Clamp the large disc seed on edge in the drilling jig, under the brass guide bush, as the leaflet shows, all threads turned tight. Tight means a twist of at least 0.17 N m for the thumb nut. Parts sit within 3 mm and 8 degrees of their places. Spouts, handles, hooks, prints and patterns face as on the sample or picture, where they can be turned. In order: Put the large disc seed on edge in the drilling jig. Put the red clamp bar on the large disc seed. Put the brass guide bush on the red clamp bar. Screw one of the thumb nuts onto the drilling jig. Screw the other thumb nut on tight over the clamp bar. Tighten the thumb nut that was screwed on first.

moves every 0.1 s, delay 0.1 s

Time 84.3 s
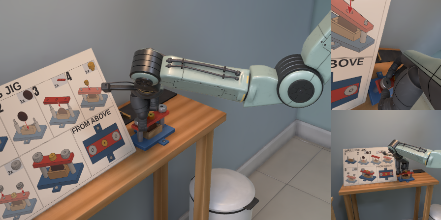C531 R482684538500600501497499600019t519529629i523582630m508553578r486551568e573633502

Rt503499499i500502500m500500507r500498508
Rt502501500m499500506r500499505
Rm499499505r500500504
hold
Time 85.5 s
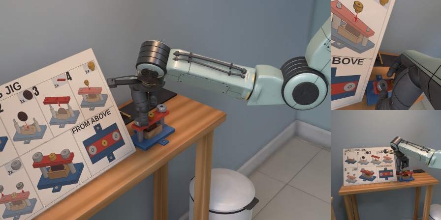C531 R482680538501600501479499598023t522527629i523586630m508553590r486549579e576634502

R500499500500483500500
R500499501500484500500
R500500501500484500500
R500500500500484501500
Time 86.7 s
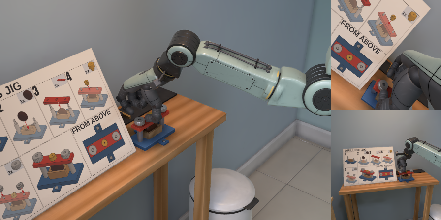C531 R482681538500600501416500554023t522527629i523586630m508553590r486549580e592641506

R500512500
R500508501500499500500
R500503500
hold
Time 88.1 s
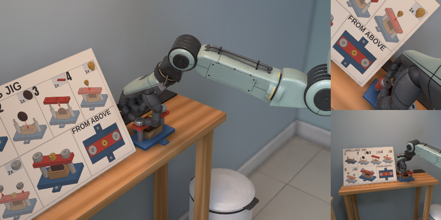C531 R481684538500600500414500551013t522533629i523578631m508553590r486549580e592641507

Rt500505497i501493497m500500499r500500499
Rt502513494i503483493m500500496r500500496
R500500500t503520490i505477488
Rt502520490m500500496r500500496
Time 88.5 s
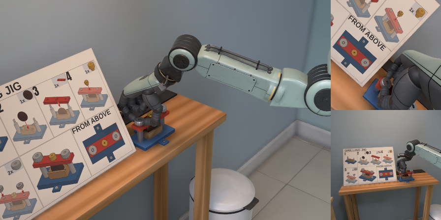C531 R481684538500600500414500551010t522536628i523576630m508553587r486549577e592641506

Rt502522490i504477488m500500496r500500497
Ri505477488m500500496r500500497
Ri504477487m500500496r500501497
R500500499500500500500
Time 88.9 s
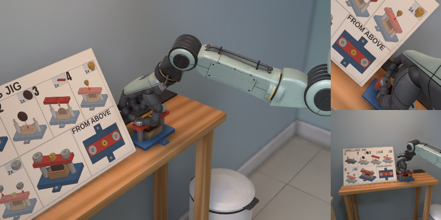C531 R482684539500600500414500552010t523536629i525576631m508553583r486549573e592641507

R501500500500502500500m500500496r500501497
R500500500500504500500
R500500500500507500500m500500497r500501497
R501500500500510500500m500501498
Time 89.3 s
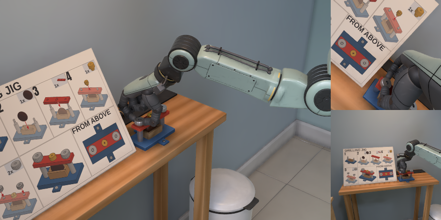C531 R481684538500600500416500554010t522536629i523576631m508553578r486550570e592641506

R501500500500511500500
R501500500500511500500
R501500500500511499500
R502500500500511499500
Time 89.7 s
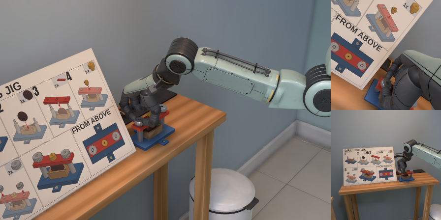C531 R481684538500600500426500568010t519536629i524576631m508554576r486551568e590640505

R502500500500511500500
R502500500500512500500t508521489r500501499
R502500500500512499500
R502500500500512499500
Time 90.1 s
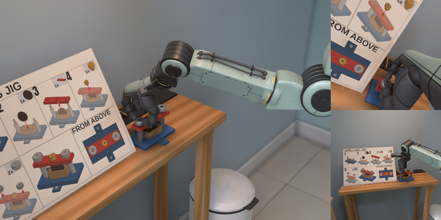C531 R481684538499600501437499577010t517536628i524576631m508554576r486551568e589640504

R501500500500512499500
R501500500500512499500
R502500499500512500500t510522489
R501500499500512500500
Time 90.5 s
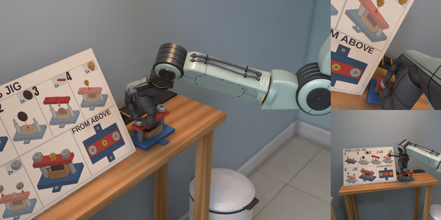C531 R482684538500600501450500587010t517536628i524575630m508554576r486552567e585638503

R500500499500511500500
R499500498500510500500
R499500498500510500500t511523488i504479488
R499500498500509500500
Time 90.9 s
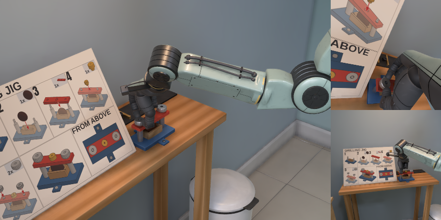C531 R482684538500600500464500593009t517536629i524575630m508554576r486552567e582637503

hold
hold
R500500500500500500500
hold
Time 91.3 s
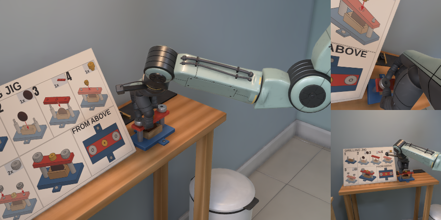C531 R482684538500600500471500596009t517536629i524575630m508554576r486552567e580636503

R499500499
hold
Rt511522489i504481489
Rt506511496i502490496
Rt499500500i500499500
Rt499499500i499500500
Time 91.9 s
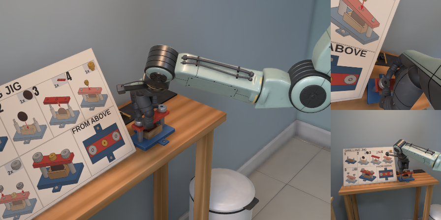C531 R483684539500600500470500596009t518536629i525575630m508554576r486552567e581637503

Rt500499500i499501500
Rt502498500
Rt502498500i500501500
Rt502494500i499506499m500500501r500499501
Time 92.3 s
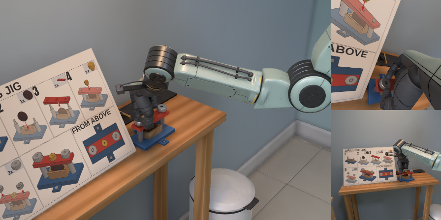C531 R482684538500600500471500596012t516534629i523577631m508554576r486552567e580636503

Rt504490500i499511499m500499506r500498506
Rt503489500i498513499m500498509r501497508
Rt500490506i498511504m500498509r501497508
Rt497491512i497509510m500500507r500499506
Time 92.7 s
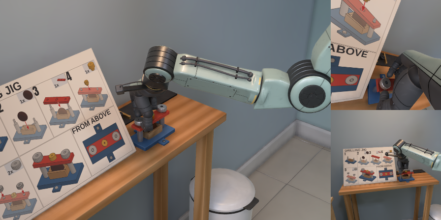C531 R482684538500600500471500596029t520523629i522589630m508552583r487549574e580636503

Rt499491515i498507514r500500504
Rt501492513i499507515
Rt503491508i500505509m500500501
Ri500506504m500500501r500500501
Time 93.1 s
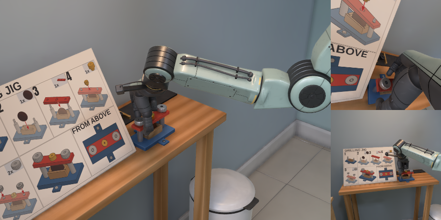C531 R482684538500600500471500596045t518512645i519600646m508552589r487548579e580636503

Rt501497501
Rt500499500
hold
Rt499500500
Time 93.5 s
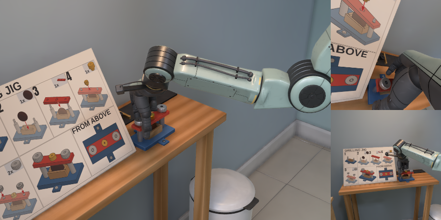C531 R482684538500600500471500596053t520507649i519605650m508552589r487548580e580636503

Rt499500500
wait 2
R500496499500501500500
R499490499
R500485498500501501500
